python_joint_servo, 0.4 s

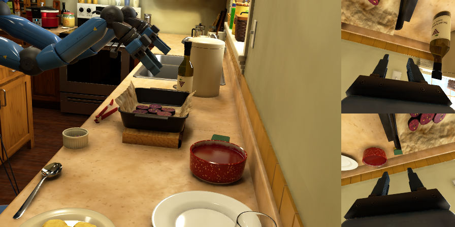R joints -4 66 62 1 -84 5, 854 -165 1201, 70 5 -71, 0 100 7, 50. L joints -1 59 73 2 -80 3, 848 202 1203, 80 -4 -60, -1 100 -7, 50. Torso joints 640. Camera 1005 -1408 1478, -7 94 -33, 99 10 7
right.servo_j([-0.062, 1.159, 1.082, 0.010, -1.467, 0.093])
right.gripper.move(0.050)
left.servo_j([-0.010, 1.036, 1.277, 0.028, -1.388, 0.060])
left.gripper.move(0.050)
torso.move(0.640)

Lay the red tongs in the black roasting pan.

right.servo_j([-0.063, 1.143, 1.084, 0.010, -1.452, 0.093])
left.servo_j([-0.010, 1.023, 1.275, 0.029, -1.374, 0.060])
torso.move(0.674)
